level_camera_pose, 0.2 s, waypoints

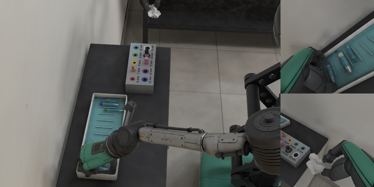R 36 840 1142, 3 93 -36, -100 -1 -10, 8, tips 12 29 126, 24 53 126, 7 51 128, -10 43 56, -22 42 51. L -117 938 556, 0 100 1, 100 0 -8, 44, tips 15 -6 124, 15 -87 126, 6 -44 74, -10 -40 66, -22 -39 59. Base. Camera 960, 0 75 66, 100 0 0
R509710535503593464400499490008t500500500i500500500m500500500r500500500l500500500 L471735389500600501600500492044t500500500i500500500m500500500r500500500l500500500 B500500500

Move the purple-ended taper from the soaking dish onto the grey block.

R509710536503593464400499490000t505521494i498491497m498490495r500500499 Li500499500r500500499
